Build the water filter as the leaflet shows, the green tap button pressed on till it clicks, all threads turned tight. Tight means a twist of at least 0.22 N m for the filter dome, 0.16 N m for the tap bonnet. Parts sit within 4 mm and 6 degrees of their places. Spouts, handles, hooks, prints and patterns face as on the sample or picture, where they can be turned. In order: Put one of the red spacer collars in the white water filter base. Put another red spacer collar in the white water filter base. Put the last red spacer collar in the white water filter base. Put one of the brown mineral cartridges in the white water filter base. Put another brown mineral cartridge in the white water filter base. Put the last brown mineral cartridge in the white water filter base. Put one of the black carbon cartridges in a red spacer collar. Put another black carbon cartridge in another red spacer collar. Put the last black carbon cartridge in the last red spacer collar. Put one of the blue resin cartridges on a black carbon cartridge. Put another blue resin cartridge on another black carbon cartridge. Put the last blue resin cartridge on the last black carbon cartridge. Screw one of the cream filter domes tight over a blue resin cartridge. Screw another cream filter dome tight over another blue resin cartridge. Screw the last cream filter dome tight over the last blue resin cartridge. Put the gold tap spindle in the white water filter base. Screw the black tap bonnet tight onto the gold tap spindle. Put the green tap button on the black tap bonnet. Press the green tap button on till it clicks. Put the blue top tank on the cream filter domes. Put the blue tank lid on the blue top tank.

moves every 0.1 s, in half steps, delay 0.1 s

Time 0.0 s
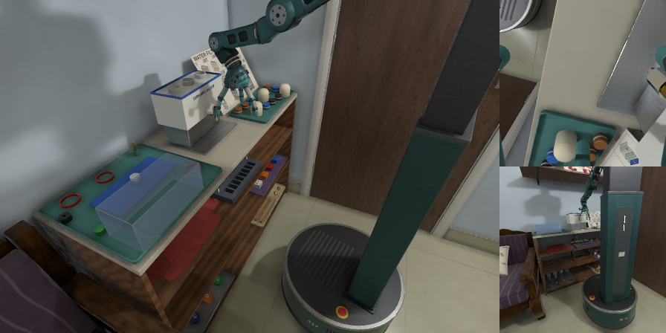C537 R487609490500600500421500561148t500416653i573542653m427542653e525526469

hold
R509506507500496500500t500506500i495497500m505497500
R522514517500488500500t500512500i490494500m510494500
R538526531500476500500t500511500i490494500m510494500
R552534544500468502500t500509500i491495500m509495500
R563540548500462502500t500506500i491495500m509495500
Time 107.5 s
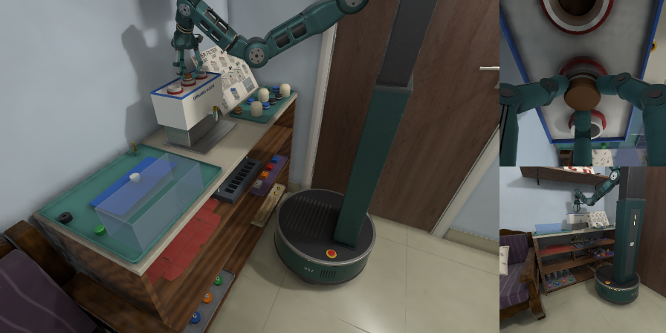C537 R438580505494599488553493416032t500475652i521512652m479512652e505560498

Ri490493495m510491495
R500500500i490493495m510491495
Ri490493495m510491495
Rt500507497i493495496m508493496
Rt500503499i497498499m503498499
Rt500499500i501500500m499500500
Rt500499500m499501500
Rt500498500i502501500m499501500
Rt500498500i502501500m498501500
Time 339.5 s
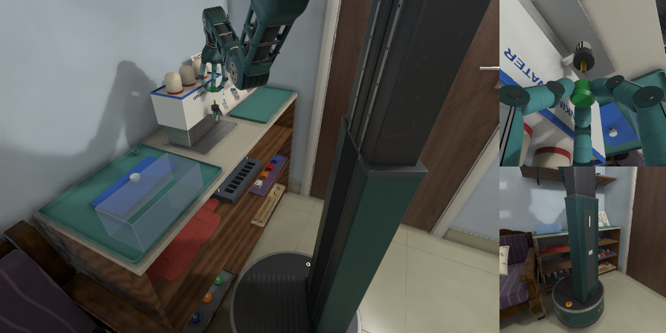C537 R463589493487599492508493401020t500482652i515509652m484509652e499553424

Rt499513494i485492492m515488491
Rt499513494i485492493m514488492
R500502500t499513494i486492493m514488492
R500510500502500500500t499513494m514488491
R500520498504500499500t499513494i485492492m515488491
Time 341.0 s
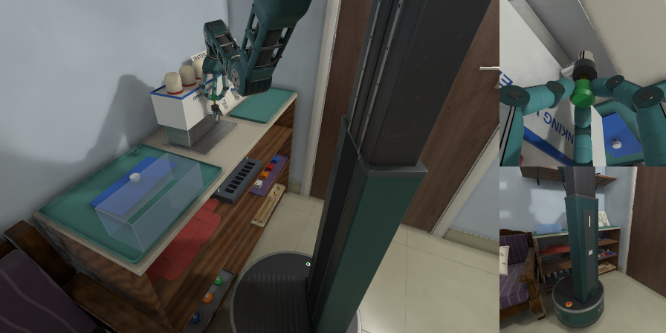C537 R463597493487599496508497400020t500482652i516509652m484509652e500555420

R502506500t499513494i485492492m514488491
R502504500t499513494i485492492m514488491
R500502500t499513494i485492492m514488491
Ri485492492m514488491
Rt499513494m514488492
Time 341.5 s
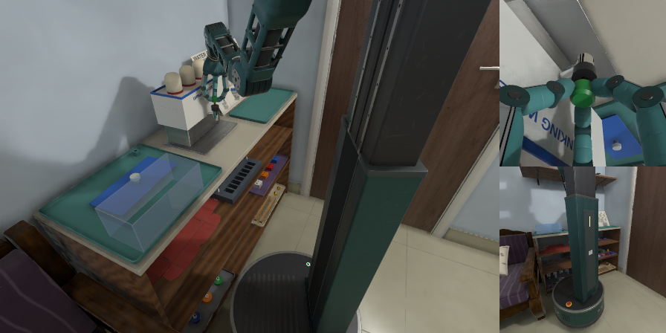C537 R463599493487599496508497400020t500482652i516509652m484509652e500556420

R500500500t499513494m514488492
Rt499517491i480489488m519485488
R500502500t499529482i466481474m533478473
R500504498t499539471i457475456m543473455
R500506498t499539471m543473455
R500506500t499538471i457476456m543473455
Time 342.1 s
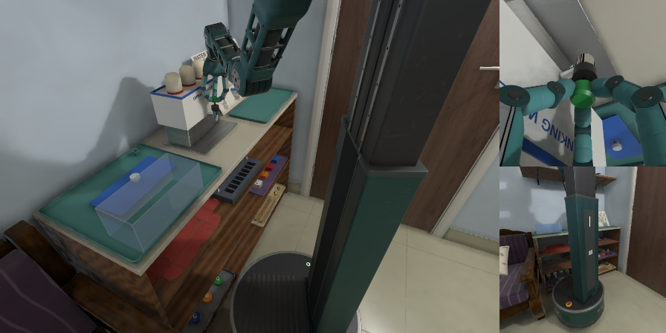C537 R463599493487599496508497400018t500483651i515508651m484509651e500556420

R500510500t499538471m543473455
R500514500t499538471m542473455
R500520498t499537472m542473456
R500526498t499537472m542473456
R500532498t499537472m542473456
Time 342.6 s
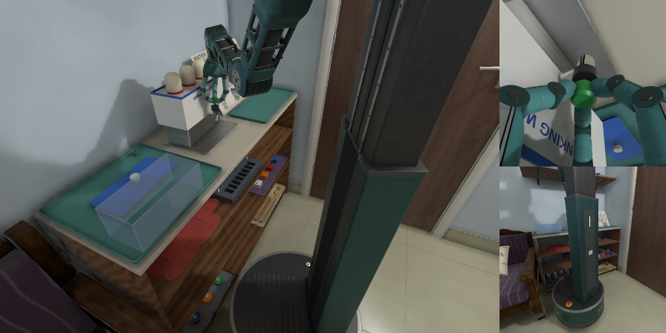C537 R463601493487599496508498400017t500483651i515509651m485508651e500556419

R500536498498500498500
R500538498
R500542498
R502542498
R502544498
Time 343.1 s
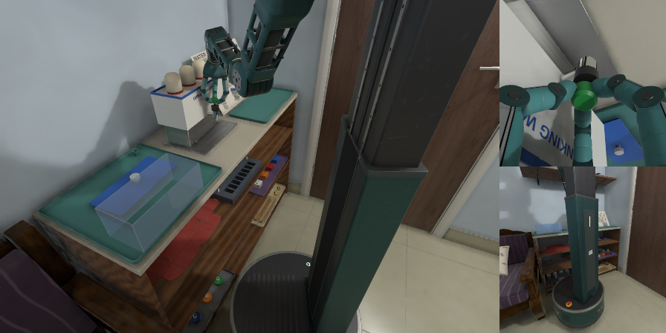C537 R463601493486599498508499400017t500484650i516509651m486508650e500556419

hold
hold
R501532496t500535474
R501520496
R500512498
R500502498
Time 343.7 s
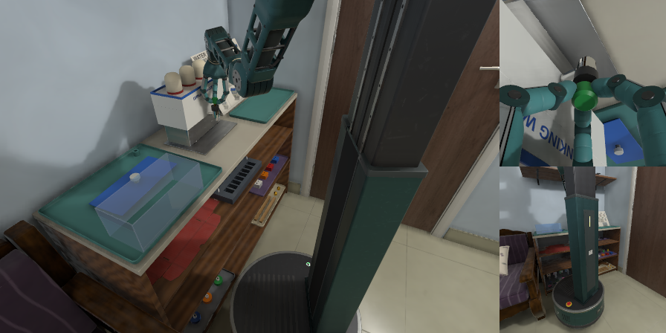C537 R463601493487599497508498400017t500485650i516509651m486508650e500556419

R501498496
R502498498i456474455m542476457
hold
R500498500
hold
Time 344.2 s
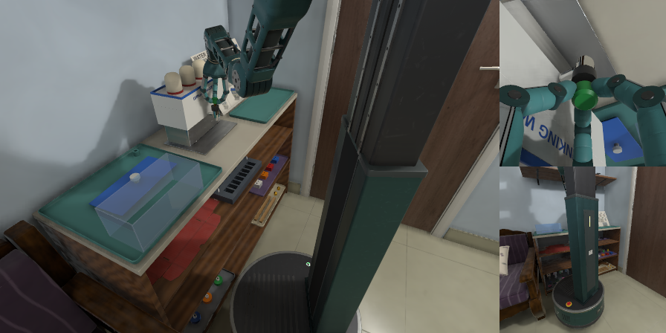C537 R463601493487599496508497400017t500485650i516509651m486508650e500556419

hold
hold
Rt500534476i457475458m540477460
Rt500529482i461478467m536479469
R500500500t500524486i467481474m531482476
Rt500519491i473484482m525486484
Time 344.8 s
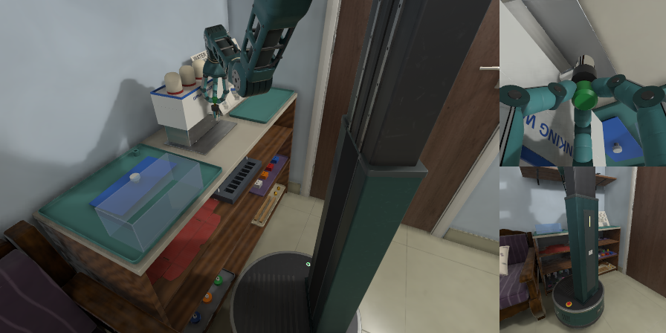C537 R463601493487599496508497400017t500484650i516509651m486508650e500556419

R500498500t500514494i480488488m518490490
R500494500t500508497i487492494m511494495
R500494500t500506498i491494496m507496497
R500492500t500505498i492495497m506497497
Rt500504498i494496497m505497497
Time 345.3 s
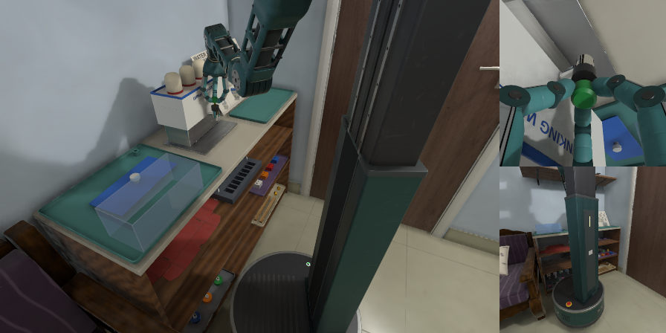C537 R463600493487599496508497400020t500482652i517510652m485509652e500556419

Rt500503498i495496497m504497498
Rt500503499i495497498m503498499
Rt500503499i496497498m503498499
Ri496497499m502498499
R500498500t500502499i497498499m502498499
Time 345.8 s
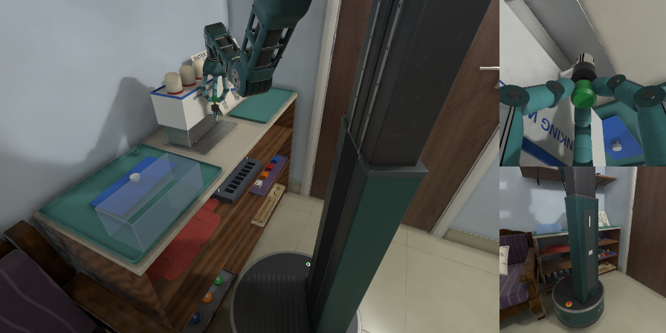C537 R463599493487599496508497400021t500481652i517510652m484509652e500556420

R500496500m502498499
R500494500m502498499
Rm502498499
R500498500m502498499
Rm502498499
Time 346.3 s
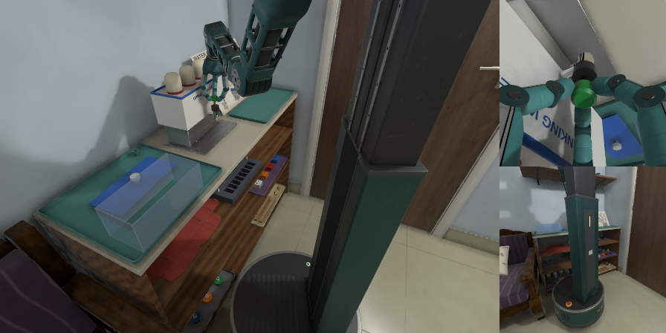C537 R463598493487599496508497400022t500481652i517510653m484509652e500556420

Rm502498499
Rm502498499
Ri497498498m502498499
hold
Ri498498499m502498499
R500500498i498498499m502498499
Ri498498499m502498499
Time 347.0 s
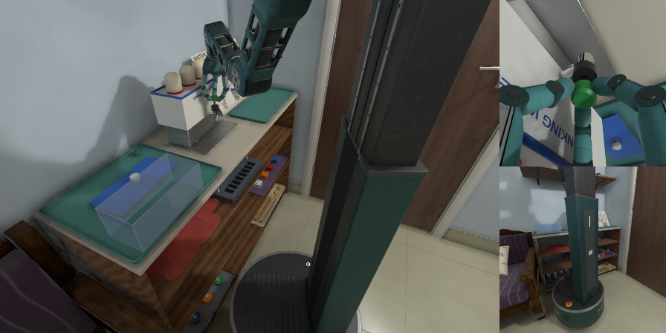C537 R463598493487599496508497400022t500481652i517510653m484509652e500556420

Ri498498499m502498499
Ri498498499m502498499
Ri498498499m502498499
Rt500506498i494495497m505495497
R500498500t500509496i489492494m510492494
R500490500t500511495i487491493m512491493
R500480500i486491493m512491493
R500472500i486491493m511491494
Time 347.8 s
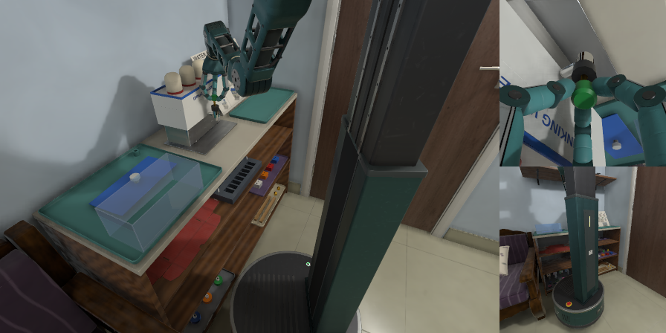C537 R463598493487599496508497400020t500483651i517510652m485509651e500556420

R500470500i486490493m512491494
R500476500t500511495i486490492m512491493
R500482500i486490492m512491493
R500490500i485490492m512490493
Ri485490492m513490493
